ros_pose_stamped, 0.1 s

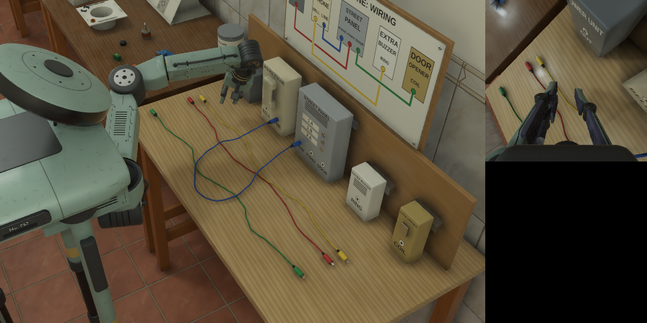R 729 319 86, -2 44 -90, 77 -57 -30, 30. Base. Camera -34 -1025 1236, 38 63 -68, 86 -51 1
pose: {position: {x: 0.7293, y: 0.3191, z: 0.0864}, orientation: {x: -0.881, y: -0.413, z: -0.086, w: 0.212}}
gripper: {position: 0.0300}
base: {forward: 0.0000, left: 0.0000, turn_left: 0.000}

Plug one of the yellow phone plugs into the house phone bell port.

pose: {position: {x: 0.7202, y: 0.3571, z: 0.0859}, orientation: {x: -0.836, y: -0.511, z: -0.074, w: 0.186}}
